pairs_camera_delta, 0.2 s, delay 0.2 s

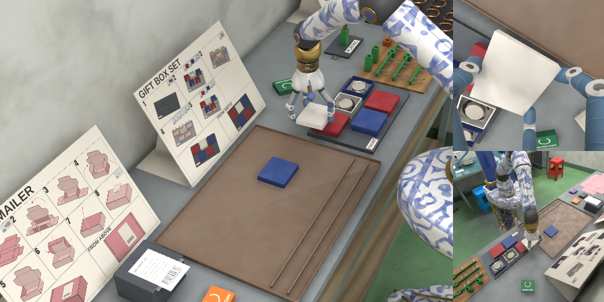R 232 -111 1845, 9 76 64, -86 -27 44, 87, tips 0 -68 146, 35 23 147, -37 24 147. Base. Camera 1172, -6 -77 -63

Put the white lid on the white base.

position x=+74 y=-58 z=+66 rotation rx=+1.0 ry=+1.2 rz=-1.7 grip=-15 thumb thumb_x=+0 thumb_y=+7 thumb_z=+1 index index_x=-3 index_y=-5 index_z=-1 middle middle_x=+2 middle_y=-4 middle_z=-1 | base forward=+0 left=+0 turn_left=+0.0
